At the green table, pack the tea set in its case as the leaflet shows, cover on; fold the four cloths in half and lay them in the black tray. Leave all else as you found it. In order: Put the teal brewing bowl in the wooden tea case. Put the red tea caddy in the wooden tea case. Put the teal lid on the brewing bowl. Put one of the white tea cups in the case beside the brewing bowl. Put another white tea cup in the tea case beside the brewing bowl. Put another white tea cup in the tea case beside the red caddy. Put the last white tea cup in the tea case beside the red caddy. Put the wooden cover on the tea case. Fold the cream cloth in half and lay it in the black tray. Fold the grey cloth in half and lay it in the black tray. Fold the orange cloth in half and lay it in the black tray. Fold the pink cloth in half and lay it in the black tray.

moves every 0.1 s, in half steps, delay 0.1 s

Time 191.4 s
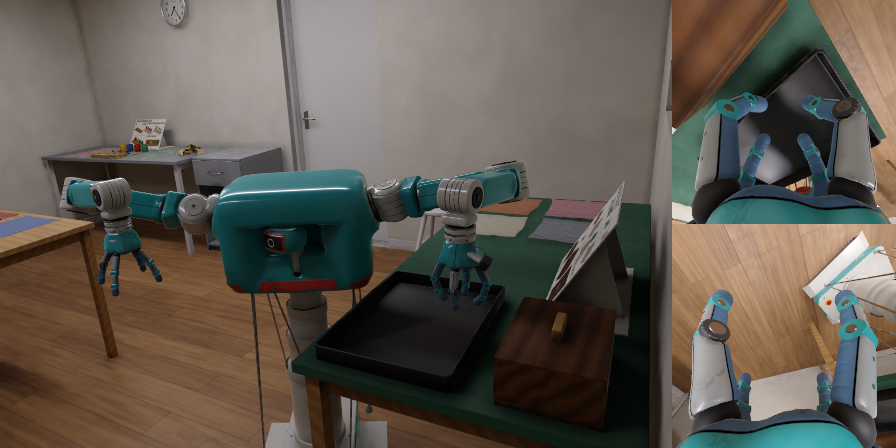C517 R366614539501600501600499494126t500427623i572500623m500572623r428500623e318570593 L553617489500600500455500411057t500536623i534500623m500466623r466500623e596572547

L405502517500496500500m500499500
L405502515
L405504515499498502500
L406504513500496500500e449498452
L404506512
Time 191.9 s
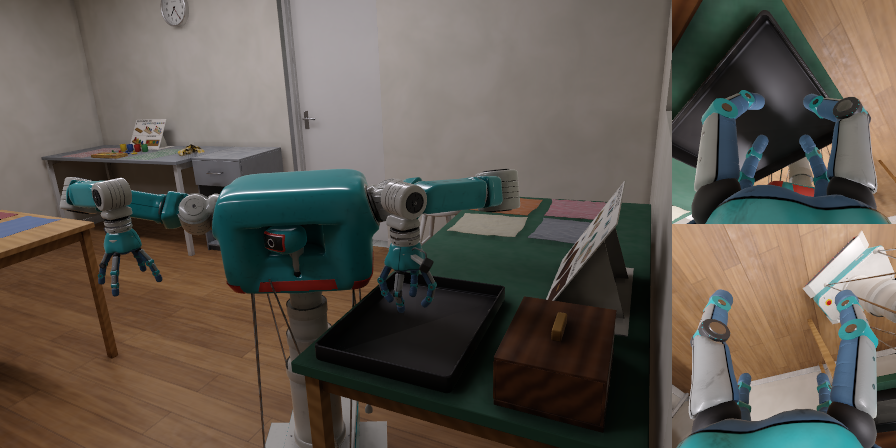C517 R366614539501600501600499494126t500427623i572500623m500572623r428500623e318571593 L523618494500600500458500409060t500537623i536500623m500463623r464500623e583573532

L410508512500498500500
L430508509
L455504505499498502500
L479500503
L493498502
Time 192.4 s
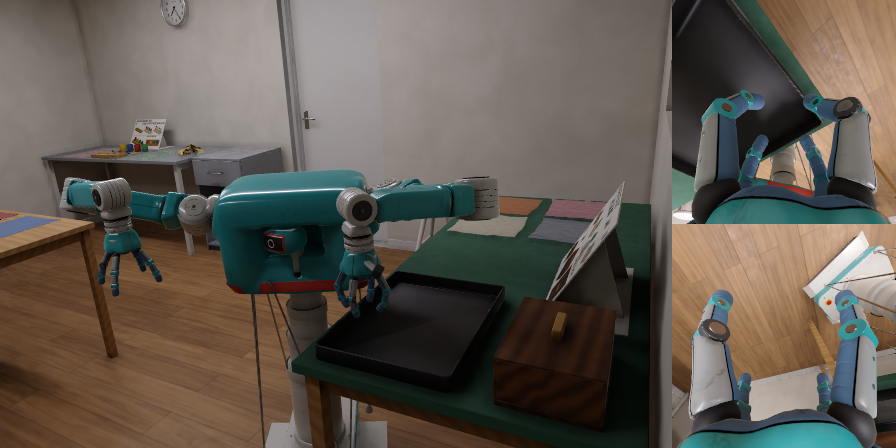C517 R366614539501600501600499494126t500427623i572500623m500572623r428500623e318571593 L504620496500600500460500408060t500537623i536500623m500463623r464500623e572574524

L499498502
hold
B499500500
B494500500
B487500500
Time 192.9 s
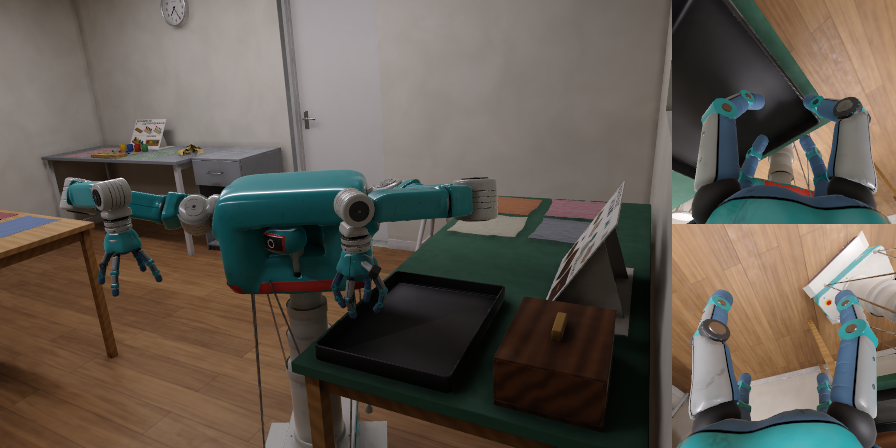C517 R366614539501600501600499494126t500427623i572500623m500572623r428500623e318571593 L504620496500600500460500408060t500537623i536500623m500463623r464500623e572574524

B479500499
B470500497
B462501496
B456501496
B450501496
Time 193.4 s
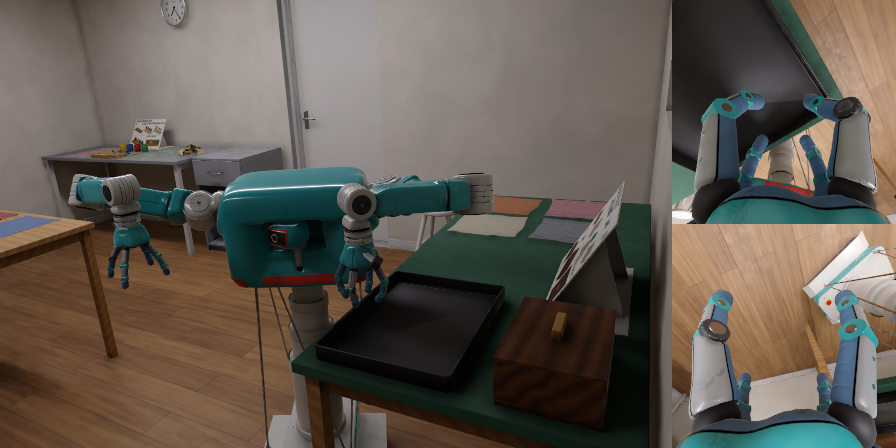C517 R368614552501600501600499495126t500427623i572500623m500572623r428500623e319571606 L506620510500600500461500408060t500537623i536500623m500463623r464500623e573574538

B444501497
B439501497
B435501498
B433501499
B432501499
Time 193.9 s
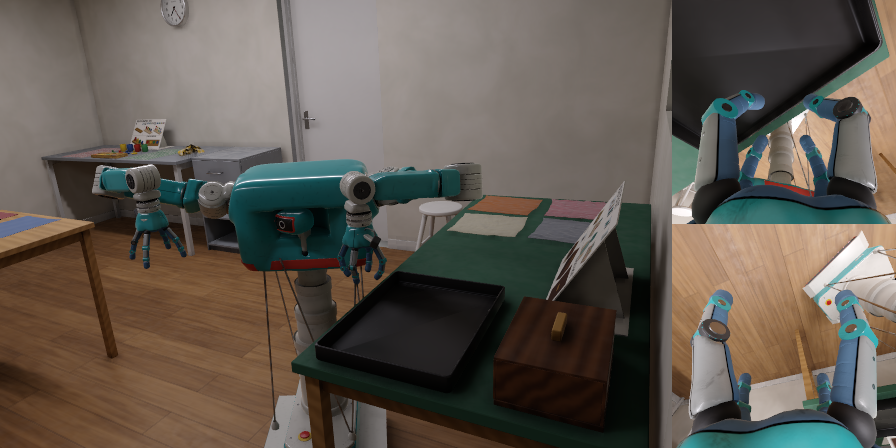C517 R369614589501600501600499494126t500427623i572500623m500572623r428500623e322571646 L507620546500600500460500408060t500537623i536500623m500463623r464500623e575574577

B431501500
B432501500
B432501501
B436500501
B439500502
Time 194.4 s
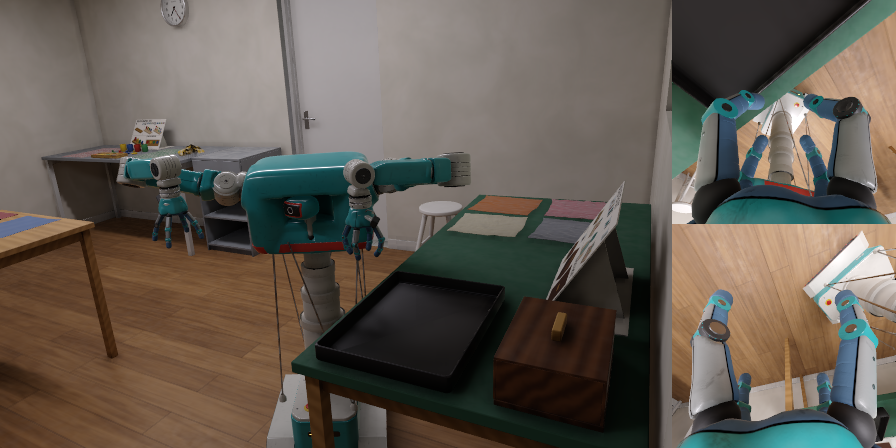C517 R372614623501600501600499494126t500427623i572500623m500572623r428500623e324571676 L509620580500600500460500408060t500537623i536500623m500463623r464500623e577574607

B445500502
B450500502
B456500502
B464500502
B471500502
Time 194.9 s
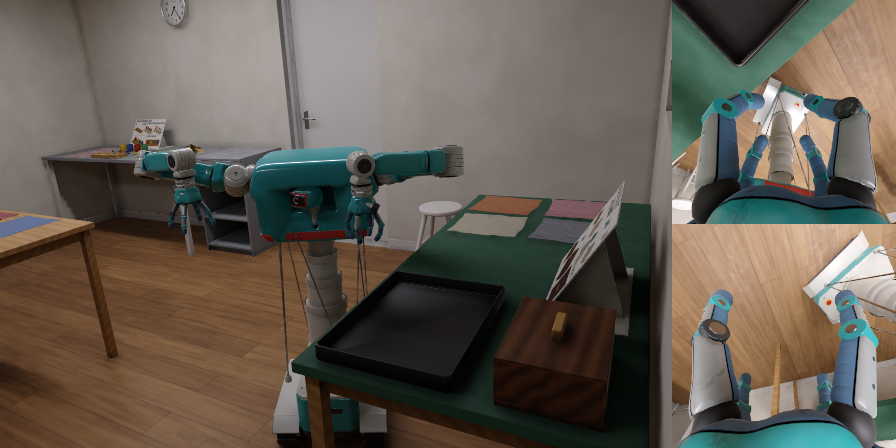C517 R374614654501600500600499494126t500427623i572500623m500572623r428500623e326571709 L511620611500600499460499408060t500537623i536500623m500463623r464500623e579574640

B480500502
B488500502
B495500503
B499500506
B499500512
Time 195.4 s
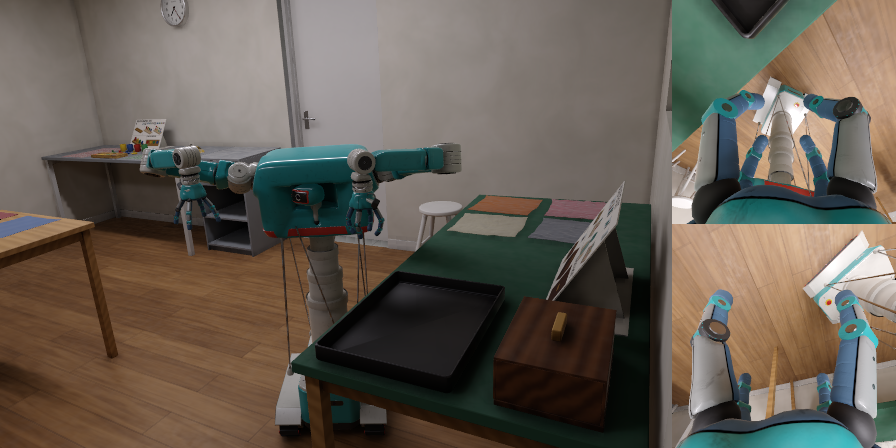C517 R374614662501600501600499494126t500427623i572500623m500572623r428500623e326571715 L512620619500600500460500408060t500537623i536500623m500463623r464500623e580574647

B499500518
B498501525
L502498501 B497502532
B496503539
R502496501 B495504545
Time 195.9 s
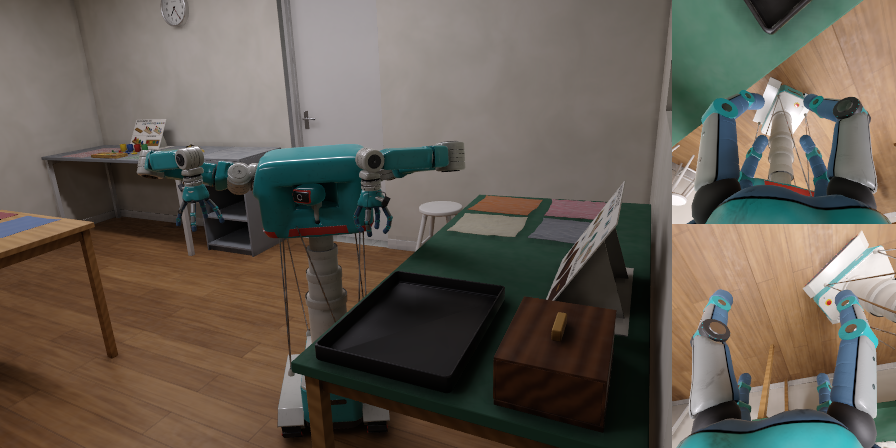C517 R379614656501600501600499502126t500427623i572500623m500572623r428500623e327571705 L520620624500600500467500406060t500537623i536500623m500463623r464500623e585574656

B494505552
R501498498 B493506559
L501498502 B493508567
B493510574
B493511581
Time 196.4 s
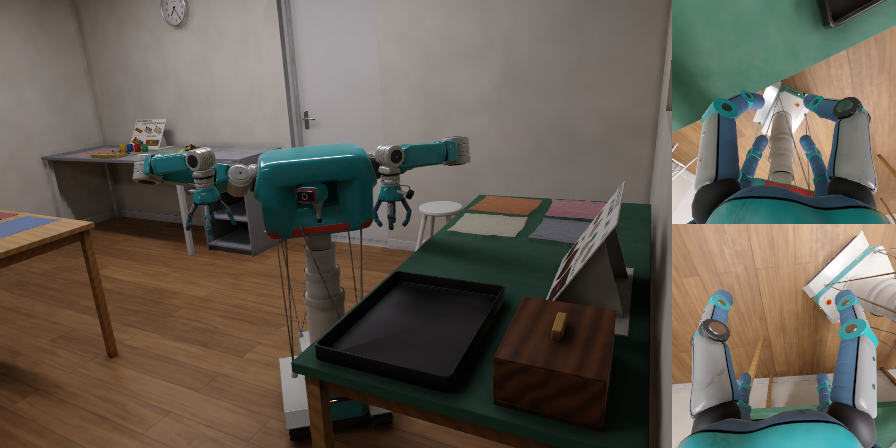C517 R392614643501600501598499519126t500427623i572500623m500572623r428500623e332571682 L536620637500600500484500401060t500537623i536500623m500463623r464500623e595574681

R502498501 B492513585
L502498501 B491515589
B491517592
B491519597
B491521598
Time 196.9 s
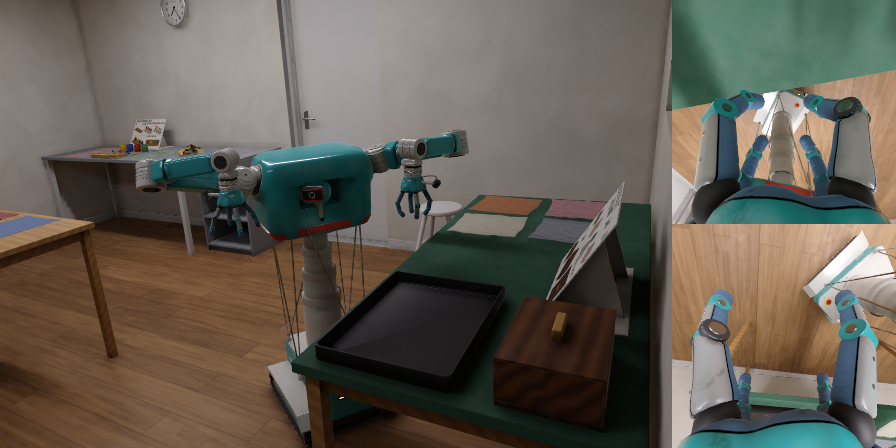C517 R416614629500600501589499545126t500427623i572500623m500572623r428500623e348572650 L557620662500600500511500401060t500537623i536500623m500463623r464500623e601574719

B491524597
R500498500 B490526596
R502498501 B490529595
B489532596
B489534595
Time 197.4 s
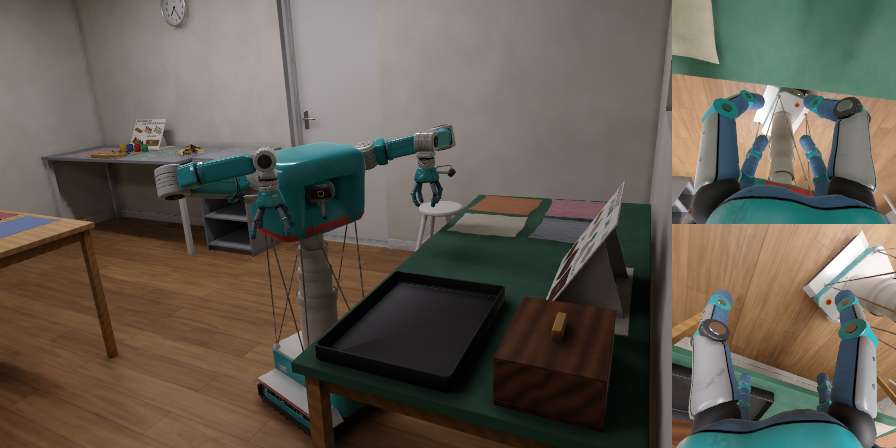C517 R448614620500600501571499570126t500427623i572500623m500572623r428500623e376572618 L572620693500600500541500409060t500537623i536500623m500463623r464500623e596574762

B489536593
B490539589
L502498501 B490542581
B490544573
B490546568
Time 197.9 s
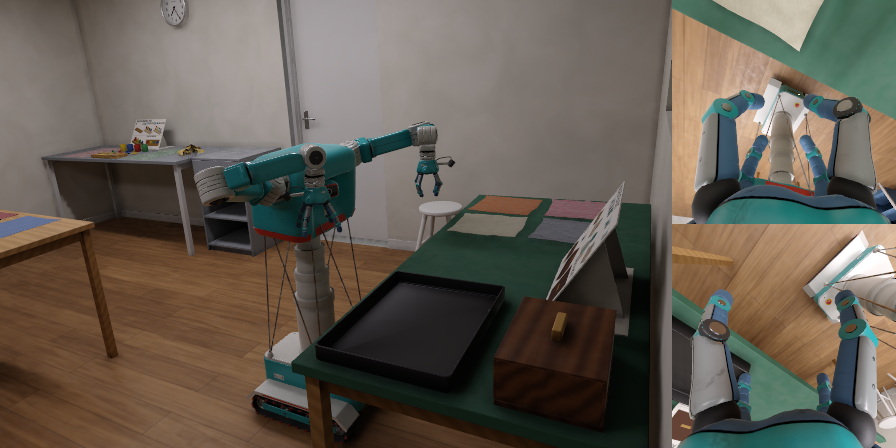C517 R483614620499600501546499589126t500427623i572500623m500572623r428500623e418572595 L577620729500600500568500426060t500537623i536500623m500463623r464500623e577574804

B491548568
B492550570
B493551570
B496553565
B499554560
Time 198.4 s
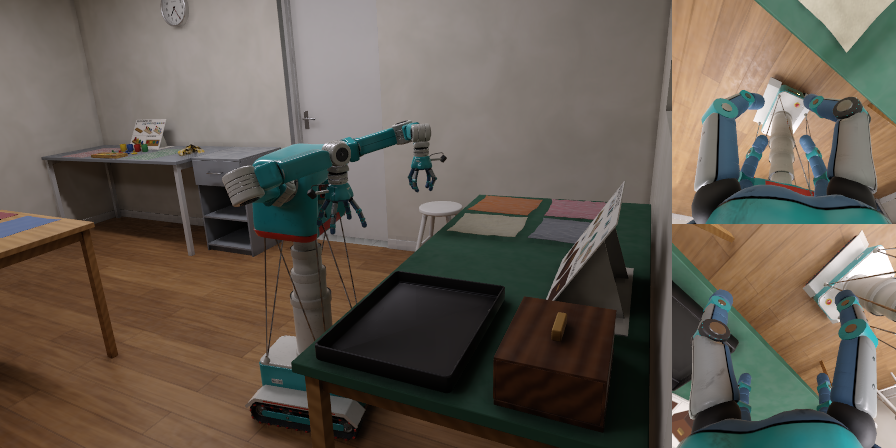C517 R496614624500600501532499595126t500427623i572500623m500572623r428500623e433572591 L574620746500600500578500437060t500537623i536500623m500463623r464500623e565574819

B502555548
R498498499 B504556529
L501498498 B506558506
L499498496 B507559488
R494498498 B511559485
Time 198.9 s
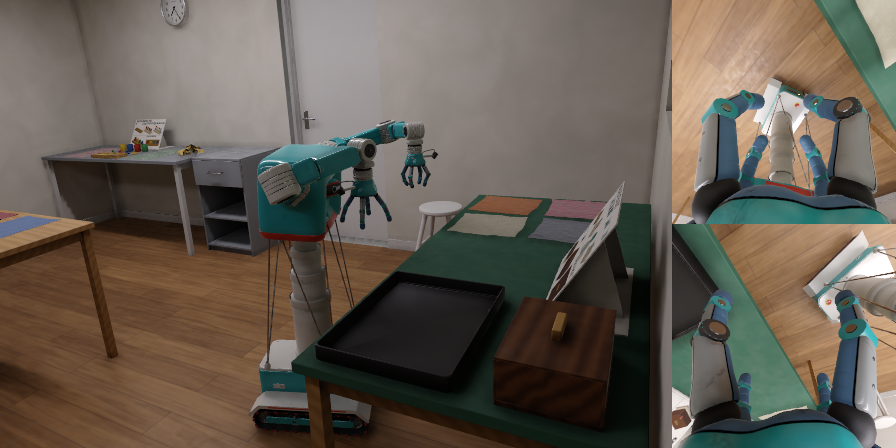C517 R515614631499600501516499599126t500427623i572500623m500572623r428500623e457572588 L572620764500600500587500451060t500537623i536500623m500463623r464500623e551574834

B521559485
B533558481
B544557479
B553556479
B560556479
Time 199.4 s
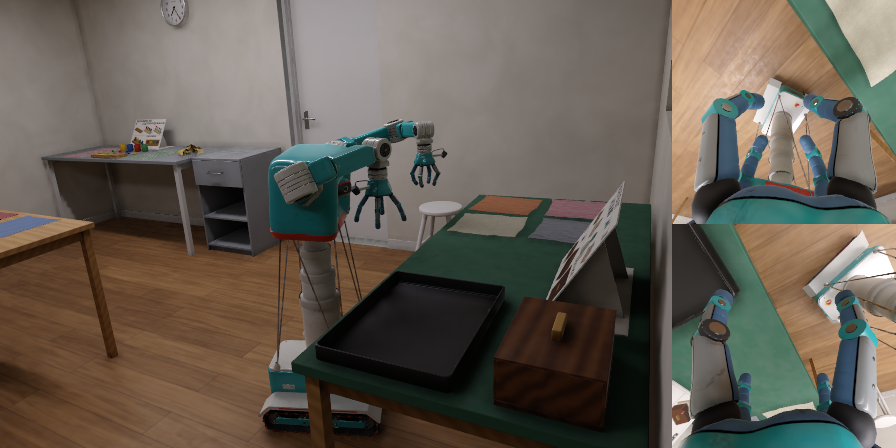C517 R528614630499600501515499599126t500427623i572500623m500572623r428500623e470571586 L583620763500600500587500452060t500537623i536500623m500463623r464500623e562574833

R500498500 B565554479
L501498498 B568553478
B567552478
B562551478
B557551478
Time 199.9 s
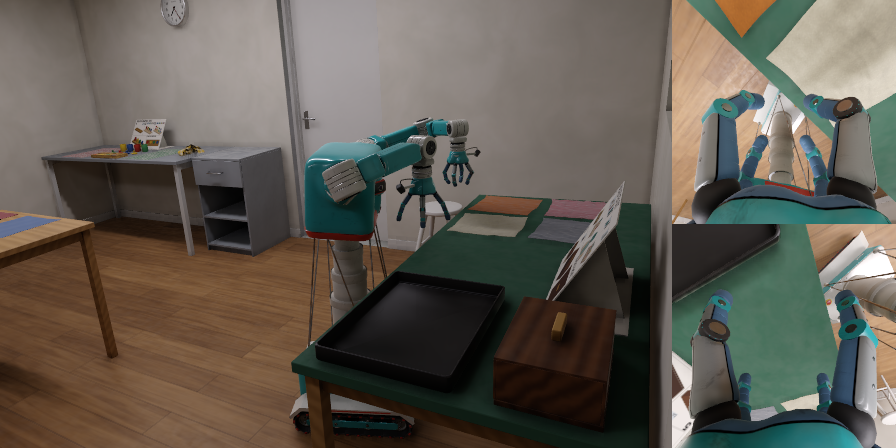C517 R561614625499600501515499599126t500427623i572500623m500572623r428500623e503571581 L616620758500600500588500452060t500537623i536500623m500463623r464500623e594574828

B549550477
B538550477
B527549477
hold
hold
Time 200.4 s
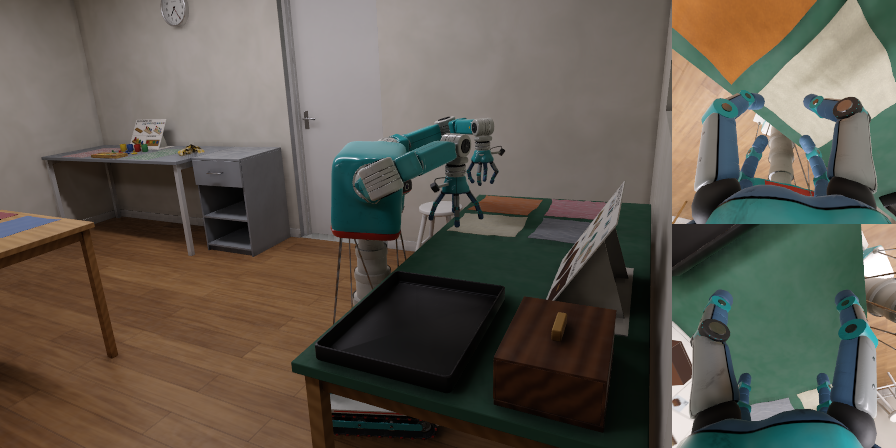C517 R582614621499600501515499599126t500427623i572500623m500572623r428500623e524571578 L637620755500600500588500452060t500537623i536500623m500463623r464500623e615574825

hold
hold
hold
R498498499 L496496501
hold
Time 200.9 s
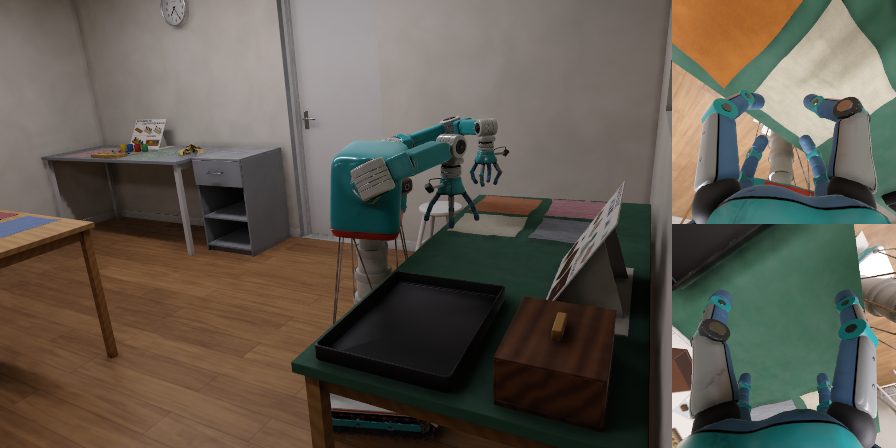C517 R578614620499600501519499598126t500427623i572500623m500572623r428500623e519571578 L638621751500600500586500449060t500537623i536500623m500463623r464500623e619574821

hold
hold
hold
Li501500500r499500500 B500500500
Lt500505502i509500501m500495502r491500502
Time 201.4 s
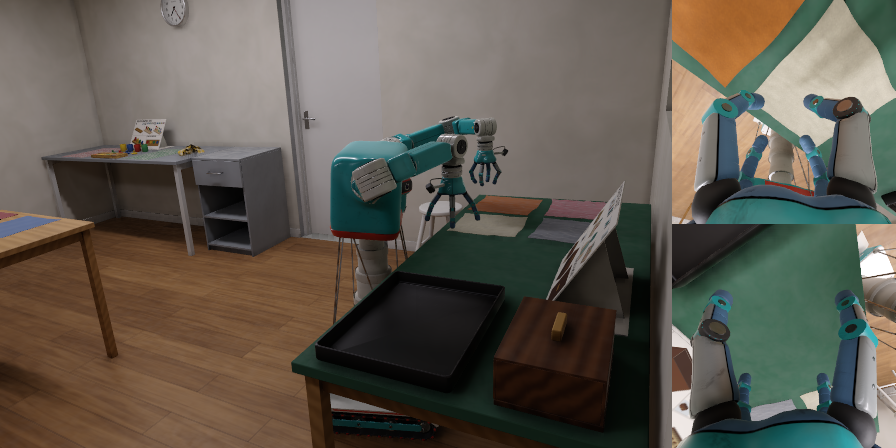C517 R578614620499600501518499598126t500427623i572500623m500572623r428500623e520571578 L638620751500600500586500449060t500537623i536500623m500463623r464500623e619574822

Lt500517503i526500501m500483503r475500502
R495498497500502500500 L500498492500502500500t500526502i545500494m500472501r459500496
Lt500529498i550500484m500470498r452500485
Li535500485r464500484
R499496502 L497496505t500511498i516500490r483500491
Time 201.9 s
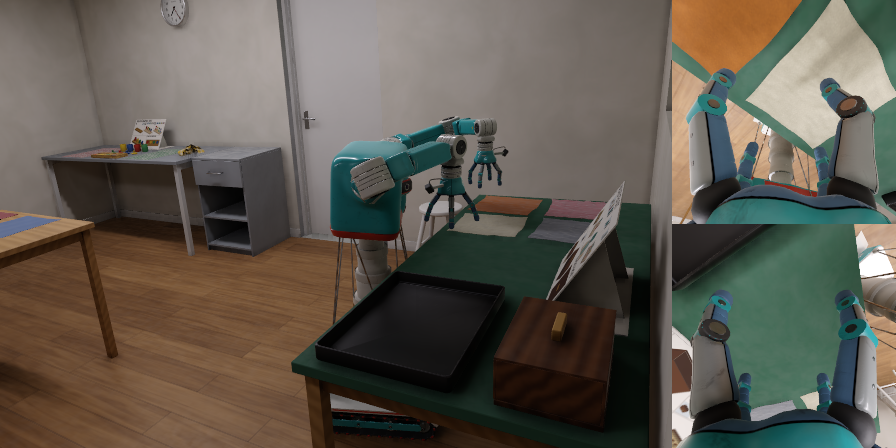C517 R577614620499600501519499598126t500427623i572500623m500572623r428500623e518570579 L637620751500600500586500448119t500566625i585500617m500434625r418500618e619574821

R504498501500498500500 Lt500504499i507500495r492500494
Lr496500497
R499498502 L497496503
Ri504500498r496500498
Ri512500494r488500494 L498498501500498500500i503500497
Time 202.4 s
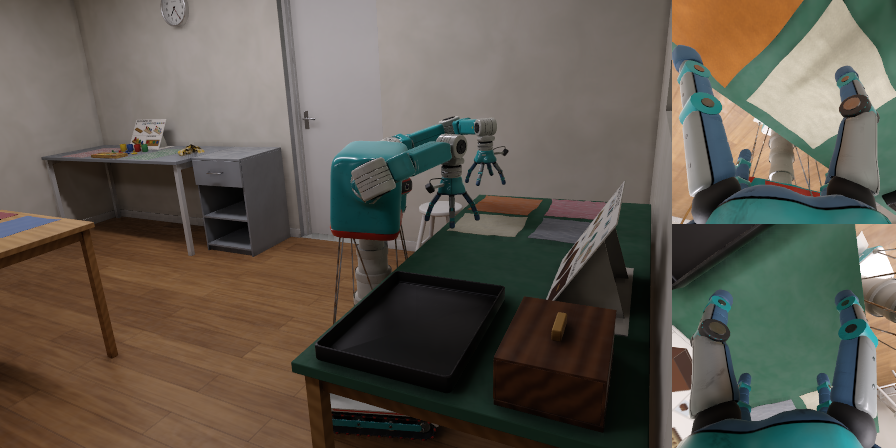C517 R578614620499600501518499598126t500427623i572500623m500572623r428500623e519571578 L638620751500600500586500448126t500573623i594500611m500428623r405500610e619574822

Ri512500494r488500494
Ri515500491r485500491
Ri513500491r487500491
Ri511500492r489500492 Li502500498
Ri507500494r493500494
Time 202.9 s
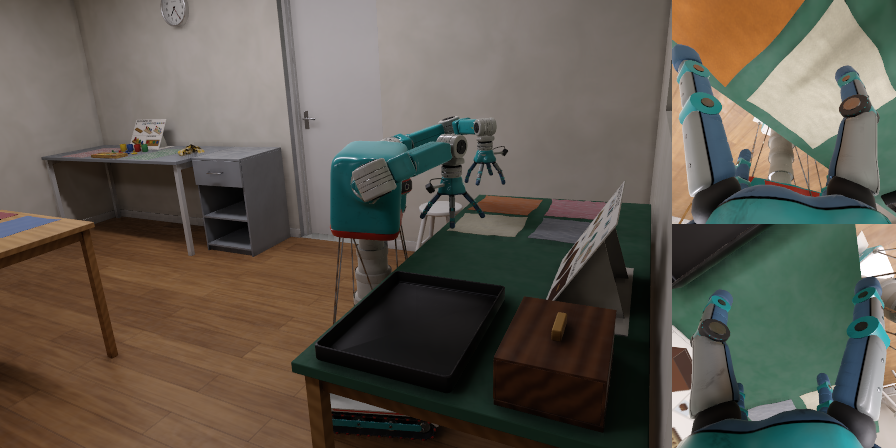C517 R578614620499600501518499598126t500427623i591500613m500572623r409500613e520571578 L638620751500600500586500449126t500573623i594500610m500428623r404500609e619574822

hold
R499496504t500504500m500496500 L500498500t500495500m500504500
R510498519500492500500t500512500m500488500 L502502501t500487500m500512500
R521500538500484500500t500512500 L502508501t500488500m500512500
R532502560500476500500t500510499m500490499e595542500 L506514500500498500500t500490500m500511500
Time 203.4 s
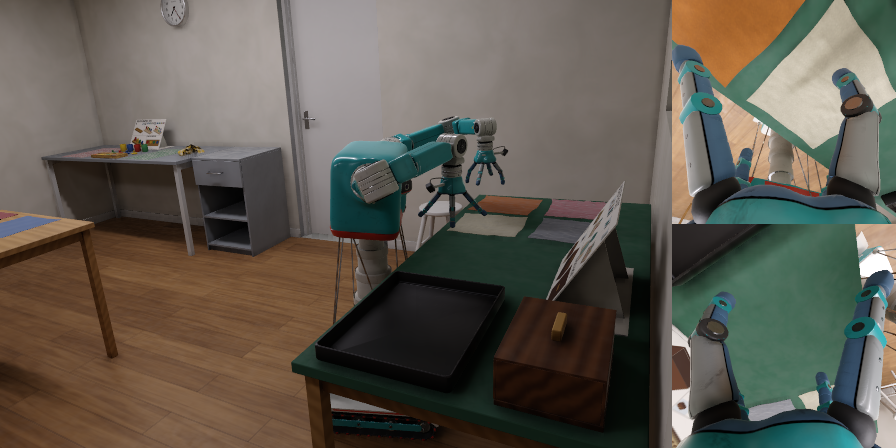C517 R579614622499600501516499599121t500432624i593500611m500567624r407500611e523574578 L638620751500600500586500449121t500567623i594500611m500433624r404500609e619574822

R539502574501470498500t500507500m500490500e605516517 L508516500t500493500m500511500
R541504581501466498500t500505500m500489500e603498527 L508518502500496500500t500495500m500511500
R542510583500464500500t500505500m500488500e601494532 L506518502t500495500m500511500
R543512579500466500500t500506500m500489500e598504538 L508516500500498500500t500495500m500511500
R542514579501466498500t500507500m500489500e588498543 L508518500500496500500t500493500m500511500
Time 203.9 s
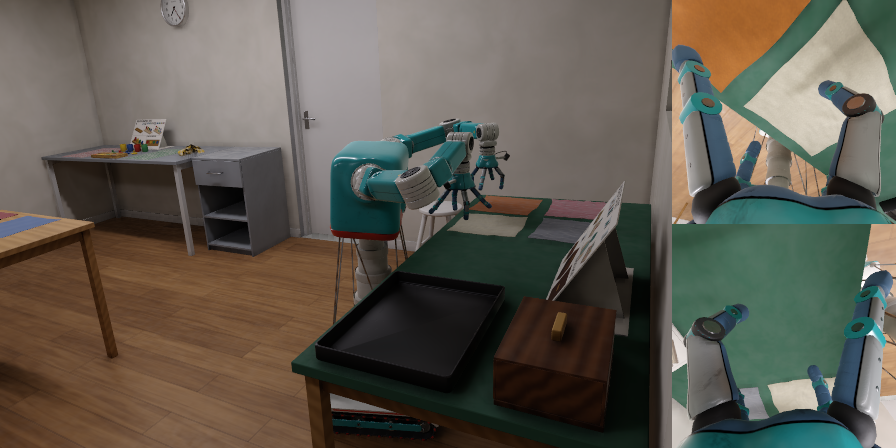C517 R590616641499600500487500599091t500445623i593500612m500550623r407500612e551579582 L640626751500600500587500451091t500554623i594500611m500450623r404500609e619576822

R540516578501466498500t500508500m500488500e584500551 L508518502t500492500m500512500
R540516578501466498500t500508500m500489500 L506516502500498500500t500492500m500511500
R540518578501466498500t500508500m500495500 L508516500501496498500t500492500m500505500
R538520578500466500500t500509500m500496500 L508518500t500490500m500504500
R538520576500466500500t500502500 L508518502500498500500t500497499m500506498
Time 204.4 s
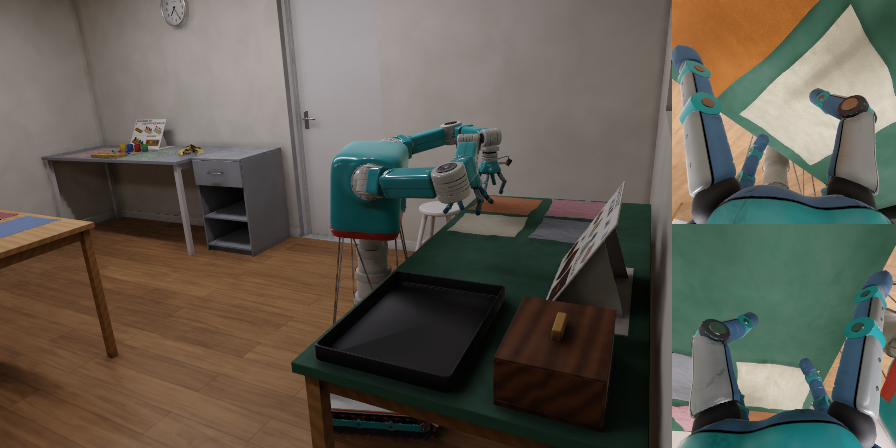C517 R601621663500600500455500589065t500457623i593500612m500535623r407500612e575581597 L643631751500600500589500454064t500543623i594500611m500465624r404500609e620579821

R536520575501466498500t500509498i502500498m500483495r498500498 L506518502500496500500t500487496i500500499m500522492r502500501
R536526575501464498500t500504500i504500497m500499500r496500497 L506516500t500495500i502500498m500501500r500500499
R537532574501464498500t500505500 L506516502500498500500t500489498i501500499m500511497r502500501
R535536573500466500500i502500498r498500498 L508518502500496500500t500501502i503500497m500489503r498500499
R533540571500466500500i503500497r497500497 L508518500
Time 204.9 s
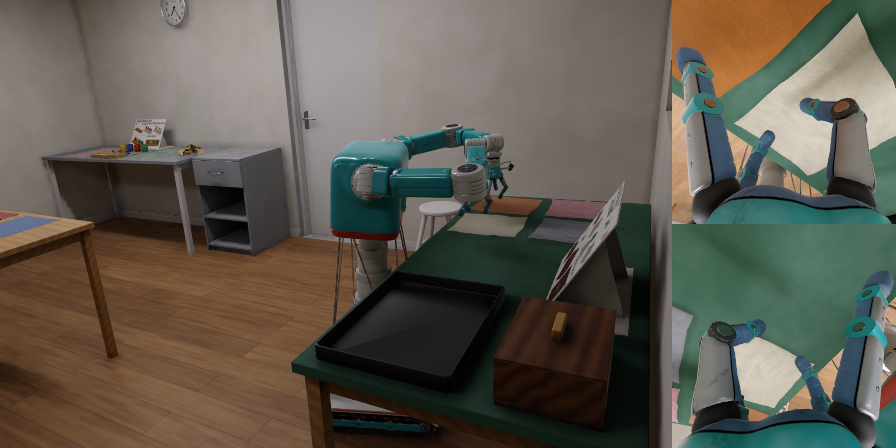C517 R612629684500600500428500569051t500466623i593500611m500530623r407500611e590587616 L645637752500600500590500456042t500531622i592500612m500476621r405500609e620582821

R533544571501466498500t500501500i503500497m500501500r497500497 L508516500500498500500
R532544566501468498500i502500498r498500498 L506516502500498500500i506500495
R525536554501474498500 L504512501
R517524537500482500500 L504508501500498500500i503500497
R508512518500490500500i502500498r498500498 Li502500498
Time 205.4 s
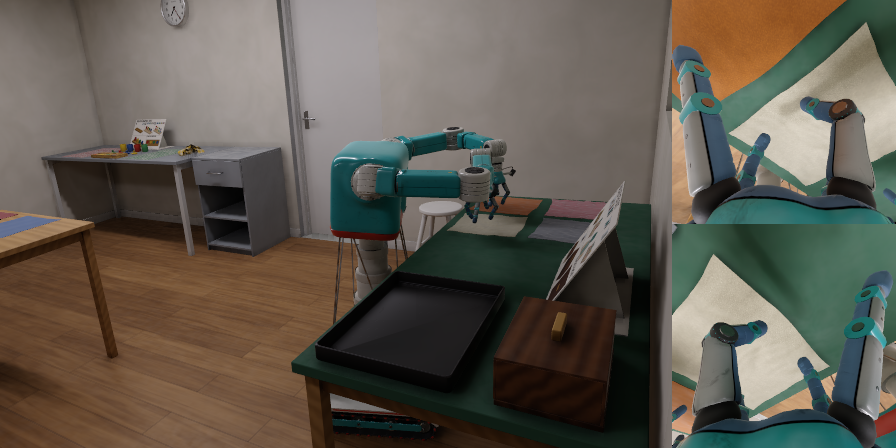C517 R621641703500600500411500545052t500467623i592500612m500533623r408500612e598593634 L647642752500600500591500458052t500532623i595500610m500467623r404500608e621585820

Ri504500496r498500498 L498500499
Rr498500498 L498498499i502500498
R498496499 Li503500497
hold
hold
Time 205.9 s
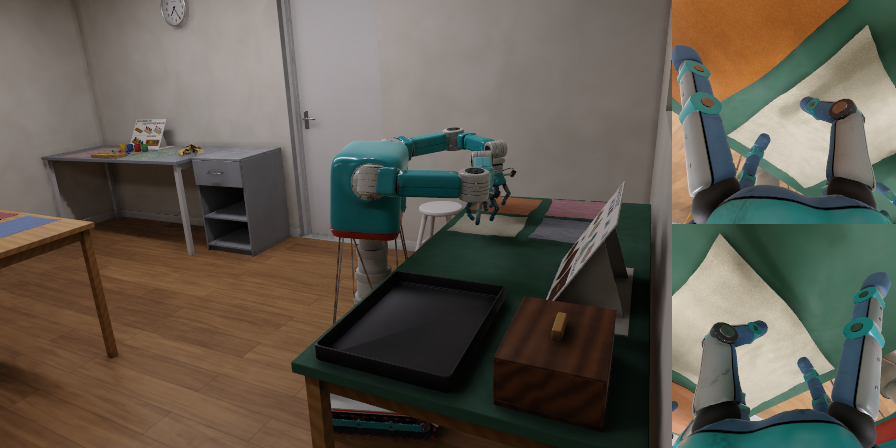C517 R622643705500600500409500541052t500467623i592500612m500533623r410500614e598594637 L648643752500600500591500459052t500532623i594500610m500467623r404500609e621586820

R498494501 Li502500498
hold
R498494501
hold
hold
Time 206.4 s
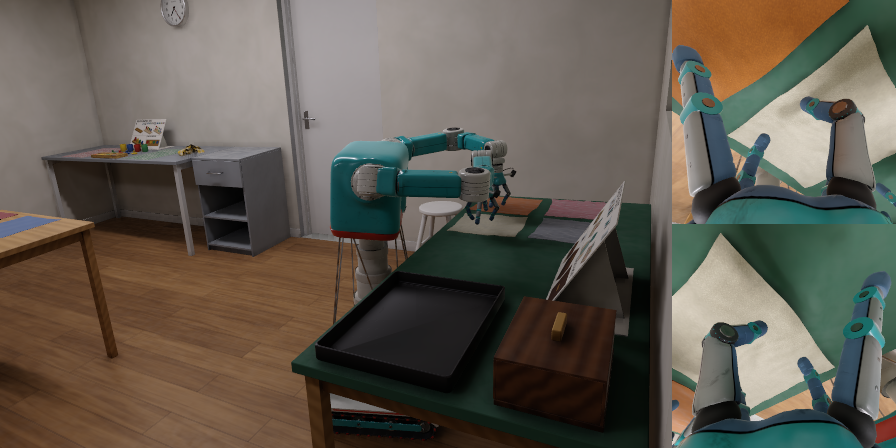C517 R622642705500600500409500541052t500467623i592500612m500533623r410500614e598593637 L648643752500600500591500459052t500532623i594500611m500467623r404500609e621586820

Li502500498
R498502501 L498500499
R495506503 L499506498
R495512505 L499514496i502500498
R494520507 L500518494
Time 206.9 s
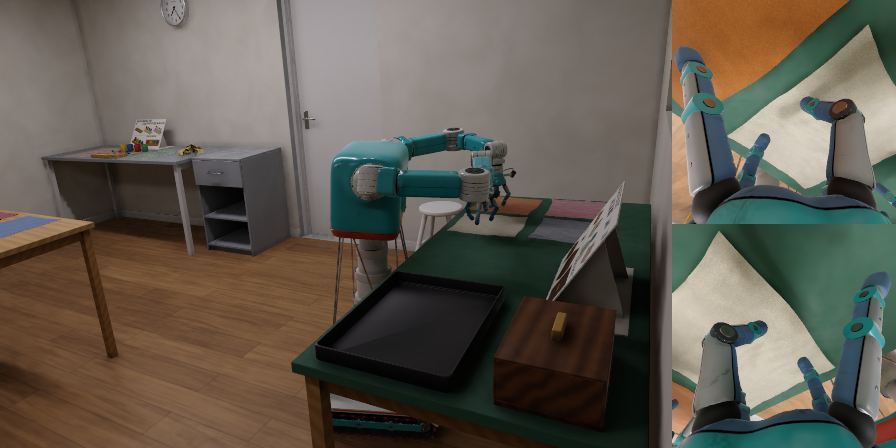C517 R621643706500600500409500541052t500467623i592500612m500533623r410500614e598594637 L648644752500600500591500459052t500532623i593500612m500467623r404500609e621586819

R494524507 L497522495
R495524503 L499524498i502500498
R498522501 L498524499
R498524501 L498524499i502500498
R498522501 L498520499i502500498
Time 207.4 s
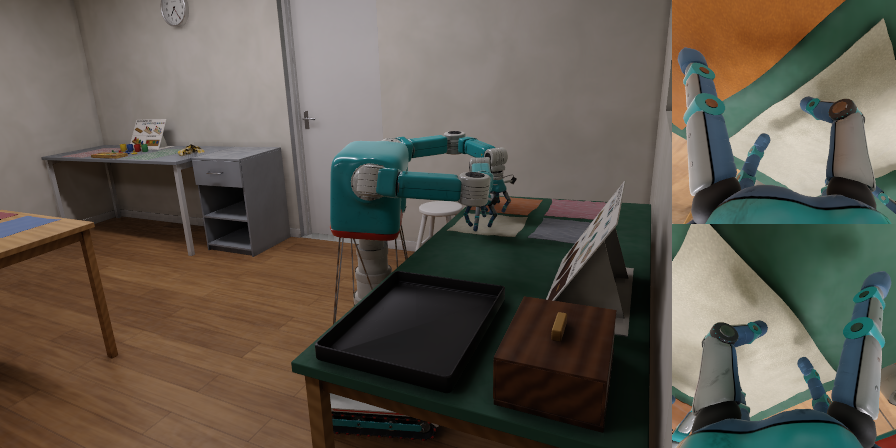C517 R621650707500600500409500541052t500467623i592500612m500533623r410500614e598597638 L648651750500600500591500459052t500532623i591500613m500467623r404500609e622590818

R498516499 L500514500
R500508500 L500508500
Li504500497
hold
hold
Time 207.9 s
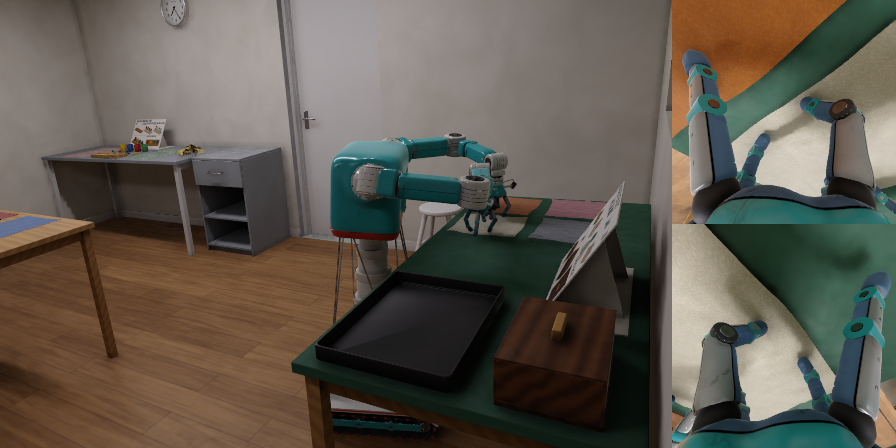C517 R621654707500600500409500541052t500467623i592500612m500533623r410500614e598600638 L648655750500600500591500459052t500532623i590500614m500467623r404500609e622592818

R498500499 L498498501i503500497
R498504499 L498500501i503500497
R498506499 L498502499i503500497
R498506499 L498502499
R500506500
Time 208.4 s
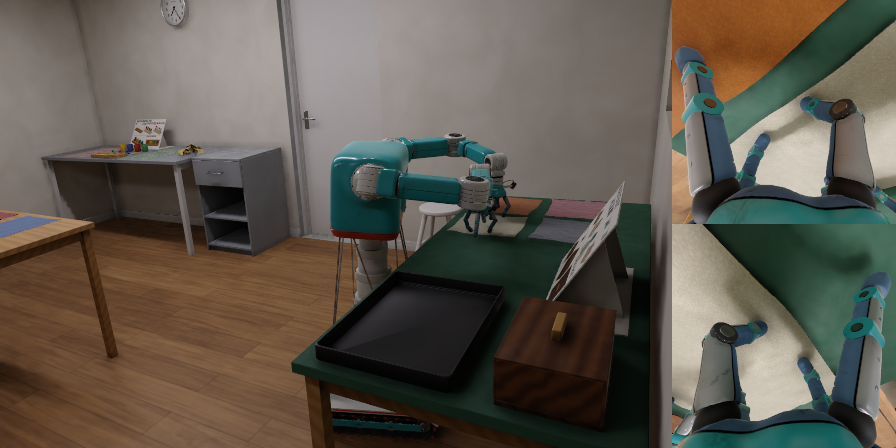C517 R620655707500600500409500541052t500467623i592500612m500532623r410500614e598600638 L648655750500600500591500459052t500532623i593500612m500467623r404500609e622592818

hold
hold
Rt500504500m500497501r494500495 Lt500495500m500504501
hold
Rt500505500m500496501 Lt500495500m500505500
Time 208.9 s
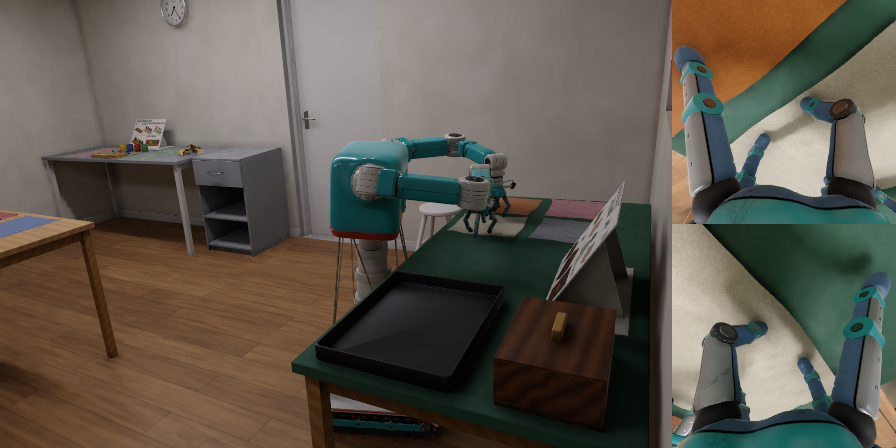C517 R621655707499600500409499541051t500468623i592500612m500532622r409500613e598601638 L648655750500600500591500459052t500532623i593500611m500467623r404500609e622592818

Rt500505500 Lt500494500m500506500
Rt500505500m500501500 Lt500494500
Rt500505500 L500504500t500494500m500506500
Rt500505500 Lt500493499m500507499
Rt500505500m500501501 Lt500493499m500502499
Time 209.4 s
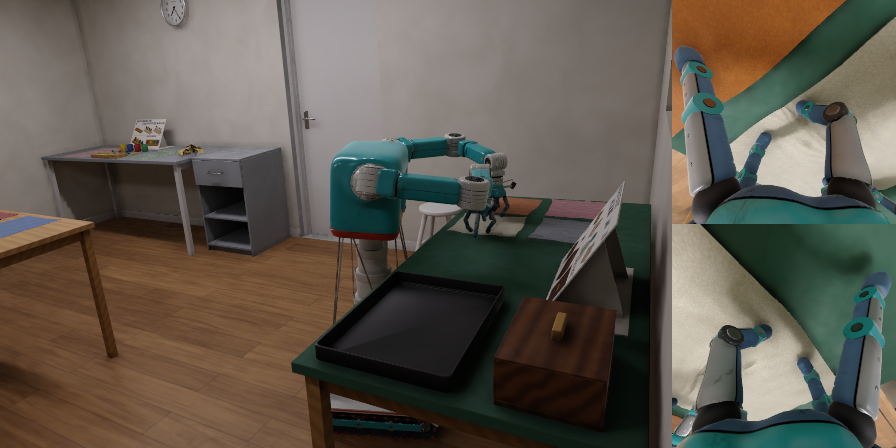C517 R621655707500600500409500541045t500474623i592500612m500533623r404500609e598600638 L648655750500600500591500459044t500526624i593500611m500469624r404500609e622592818

Rt500501499 Lt500493499
Rt500514494i503500497m500480494r501500501 Lt500494499
Rt500526485i501500500m500464482r503500503 Lt500494497m500510497
Rt500530479i498500502m500455471r506500505 Lt500481490i501500499m500528488r502500502
Rt500521485i496500503m500468478r507500505 Lt500473481i498500501m500542474r505500504
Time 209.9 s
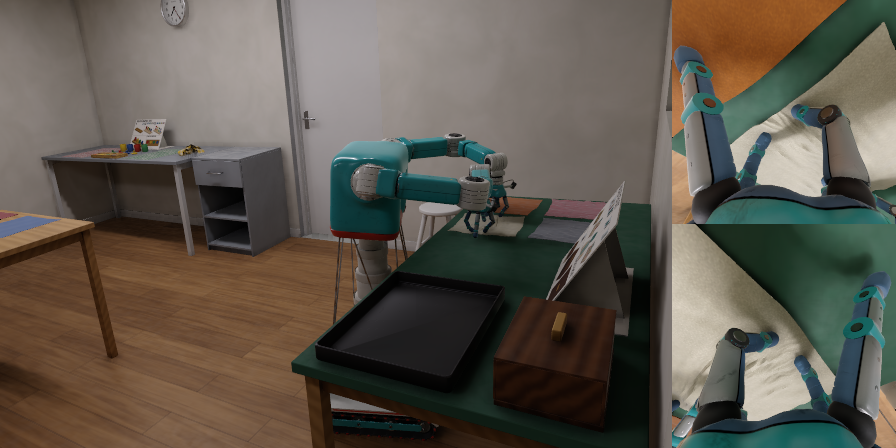C517 R621656707500600500409500541016t500488618i592500612m500518618r405500610e598601638 L648655750500600500591500459036t500519623i593500611m500470623r404500609e622592818

Rt500485511i505500496m500516512r497500497 Lt500474481i496500503m500538472r506500505
Rt500487511m500513512 Lt500484489i496500503m500524483r505500504
Rt500491508m500511510 Li497500502r505500504
Rt500500504m500503504 Lt500483488m500524482r505500504
Rt500503503m500501503 Lt500480486m500526479r506500504
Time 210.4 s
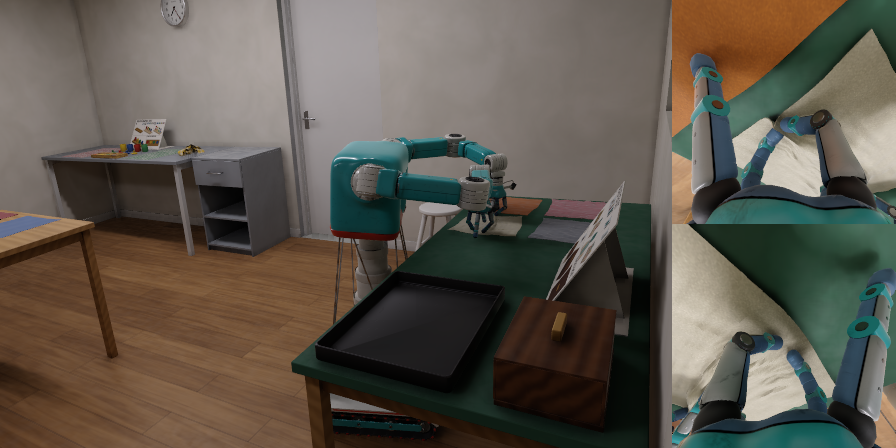C517 R621655707500600500409500541011t500489621i595500610m500514621r405500609e598601638 L648656750500600500591500459000t500504617i585500618m500492616r411500614e622592818

R498498499t500504502m500499502 Lt500479484i501500499m500527478r504500503
R498500501t500505501m500498501 Lt500478483m500529477
Rt500505500m500496500 Lt500477482m500530475r502500501
Rt500500499m500495500 Lt500476481i503500498m500531474r501500500
Rt500499499m500495500 Lt500476480m500532472
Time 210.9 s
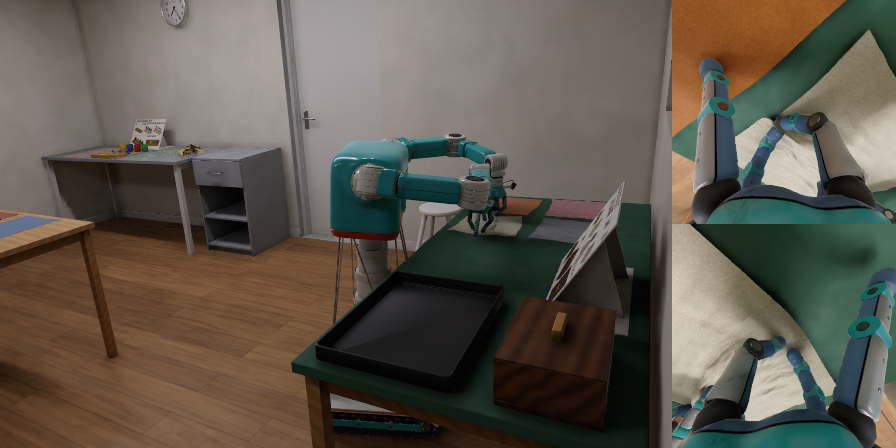C517 R621655707500600500409500541005t500494624i595500610m500512623r404500609e598600638 L648655750500600500591500459000t500503620i581500620m500491618r416500618e622592818

Rm500495500 Lt500476479r502500501
Rm500495500 Lt500475478m500533470r505500503
Rm500497500
R501500498t500494501m500504501 L500494500m500533469
R502496499t500479502m500519501 L498490499
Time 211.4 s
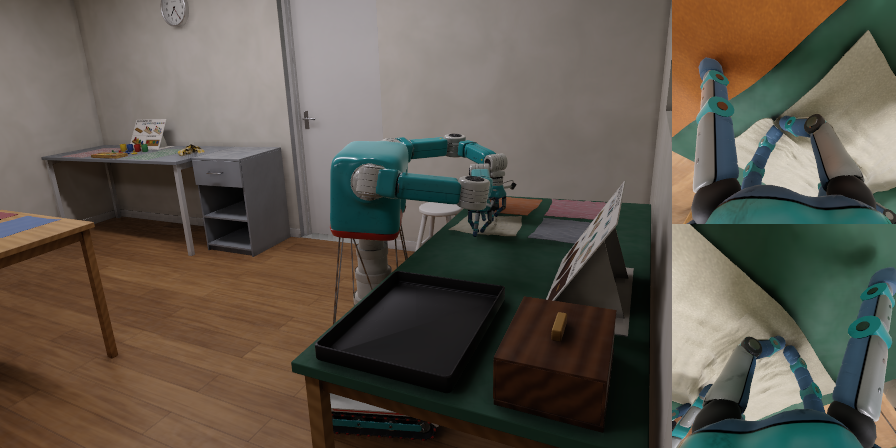C517 R620655707500600500409500541002t500493623i595500610m500508624r404500609e598600638 L648656750500600500591500459000t500503620i582500620m500490620r420500620e622592818

R502490499t500469501m500531500 L498484499
R498484499t500473499m500531499 L498478499
R494484498 L498478499
R493486496m500510499 L498480499
R493490494 L498482499
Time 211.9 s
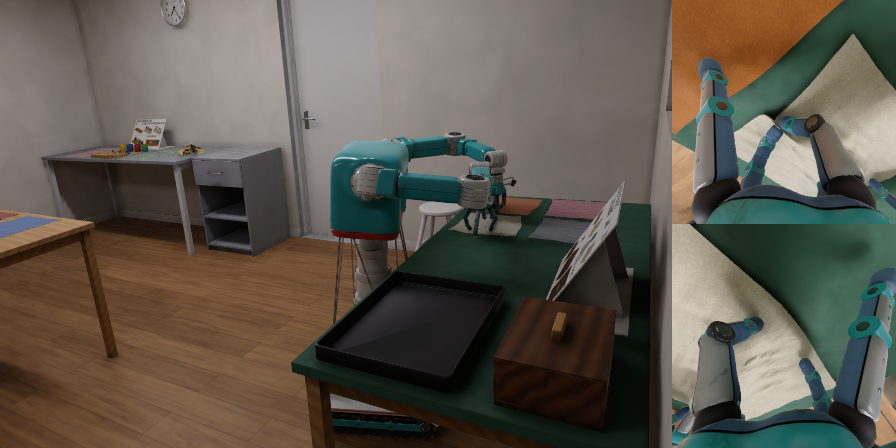C517 R620652707500600500409500541067t500460623i595500610m500540623r404500609e598599637 L648652750500600500591500459000t500502620i582500619m500490620r421500621e622590818

R493494494m500501500 L498484499
R495496497
L498496499
R498498499
hold
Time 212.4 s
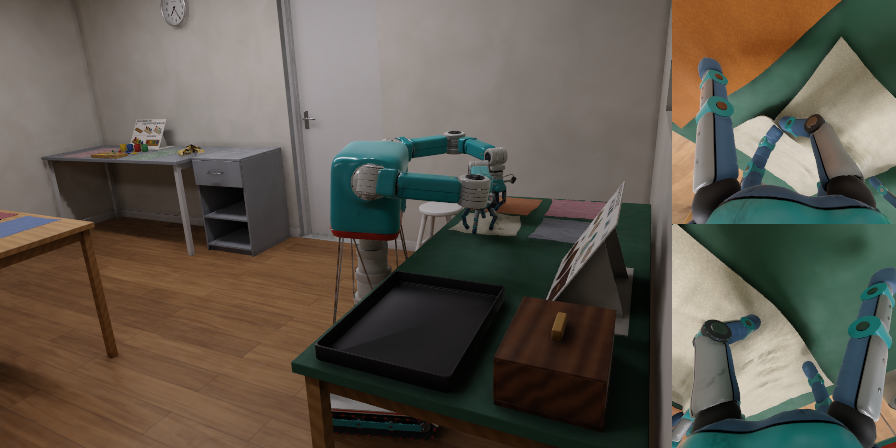C517 R619651706500600500409500541070t500459623i595500610m500542623r404500609e598599636 L648649750500600500591500459000t500502620i582500619m500490620r421500621e622589818

hold
hold
hold
R498498501500504500500
R498500501500510500500
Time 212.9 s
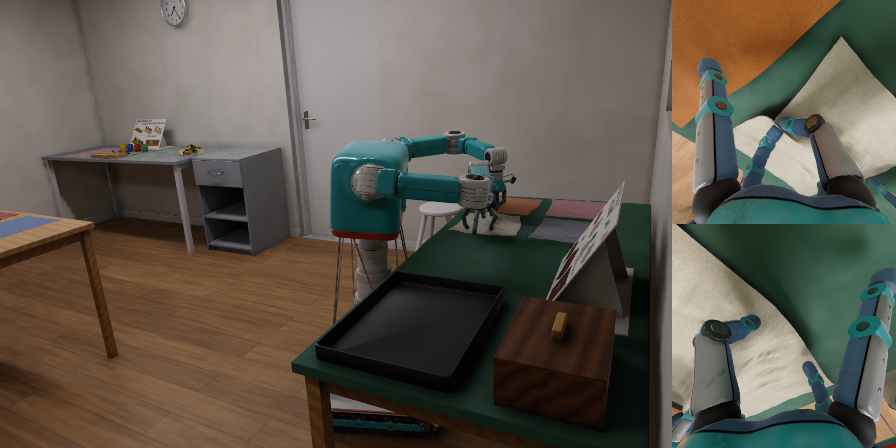C517 R619652705500600500409500541070t500459623i595500610m500542623r404500609e598599636 L648649750500600500591500459000t500502620i582500619m500490620r422500621e622589818

R498506499500516500500
R498514499500518500500
R498520501500514500500
R498520501
R498512499
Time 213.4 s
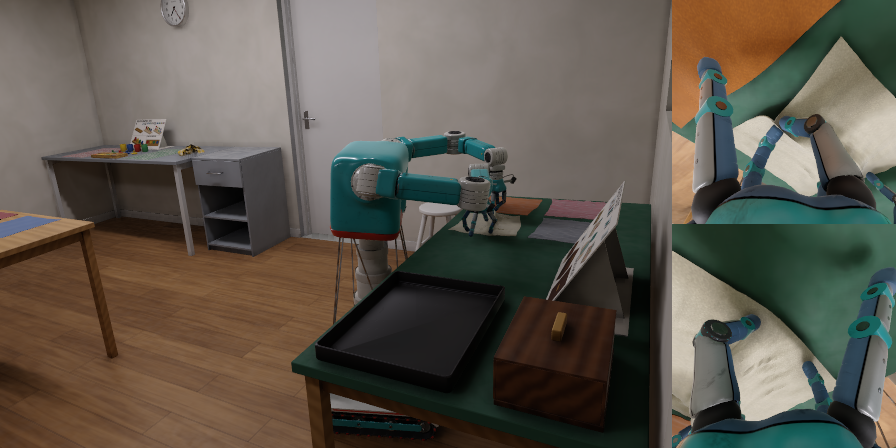C517 R619655706499600500415500552070t500459623i595500610m500542623r404500609e598601636 L648649750500600500591500459000t500502620i583500619m500490620r422500621e622589818

R500512500 L500498500
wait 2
Rm500501502
Rt500504501m500497502
Rt500505500m500496501
Rm500495501
Rt500501500
